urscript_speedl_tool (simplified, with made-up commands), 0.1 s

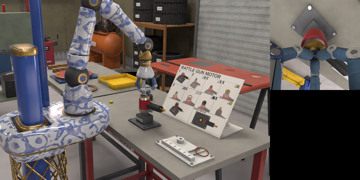R 54 474 1446, 1 100 0, 73 0 -69, 9, tips 0 -13 130, 10 6 130, -10 6 130. Base. Camera 637, 0 30 95, 100 0 0

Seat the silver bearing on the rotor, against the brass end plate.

speedl(in_tool([0.004, -0.001, -0.007, 0.00, 0.00, 0.00]), a=5)
rq_move(255)
set_thumb([0.000, 0.000, 0.000])
set_index([0.000, 0.000, 0.000])
set_middle([0.000, 0.000, 0.000])
set_base([0.000, 0.000, 0.00])
